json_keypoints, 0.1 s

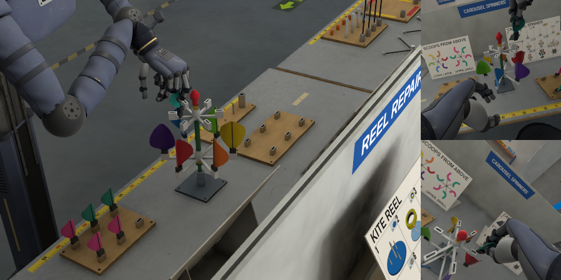R 424 26 338, 7 -1 -100, 98 -20 7, 0, tips 15 42 124, 24 51 125, 6 52 124, -10 42 56, -22 42 51. L 258 219 209, -4 -42 -91, -100 9 0, 33, tips 15 -23 125, 23 -70 125, 6 -71 125, -10 -41 66, -22 -39 60. Base. Camera 983 -1290 1139, -29 78 -55, 95 31 -5
{"right": {"points": [414.9, 27.5, 458.0, 413.9, 27.8, 337.5, 433.5, 23.9, 339.0], "thumb": [14.6, 41.8, 123.8], "index": [23.9, 51.0, 125.4], "middle": [6.0, 52.4, 124.4], "ring": [-10.3, 42.1, 56.1], "little": [-21.9, 41.6, 51.1]}, "left": {"points": [262.0, 269.1, 317.6, 231.5, 221.1, 208.7, 284.1, 216.3, 208.8], "thumb": [14.8, -22.8, 124.6], "index": [23.4, -70.3, 125.1], "middle": [6.2, -71.0, 125.3], "ring": [-10.1, -40.5, 65.9], "little": [-21.7, -39.5, 59.7]}, "base": [0.0, 0.0, 0.000]}

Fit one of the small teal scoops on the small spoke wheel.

{"right": {"points": [417.6, 33.3, 451.8, 417.4, 34.4, 331.4, 436.9, 30.5, 333.0], "thumb": [17.0, 57.3, 117.9], "index": [21.1, 42.3, 121.7], "middle": [5.6, 46.8, 121.4], "ring": [-10.5, 42.4, 56.1], "little": [-21.5, 41.6, 51.0]}, "left": {"points": [261.7, 268.3, 317.9, 231.2, 220.4, 209.0, 283.8, 215.5, 209.2], "thumb": [14.7, -22.5, 124.7], "middle": [6.1, -70.9, 125.8], "ring": [-10.2, -40.6, 65.9], "little": [-21.5, -39.5, 59.7]}}
